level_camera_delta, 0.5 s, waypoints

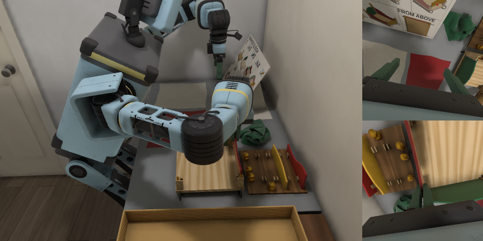R 150 647 786, 0 100 0, -100 0 0, 5. L 120 516 1090, -1 100 1, -1 1 -100, 110. Base. Camera 1527, -4 58 81, 100 7 0

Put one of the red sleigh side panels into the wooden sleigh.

R500513500500501499495 L500500500499500500500 B499500500
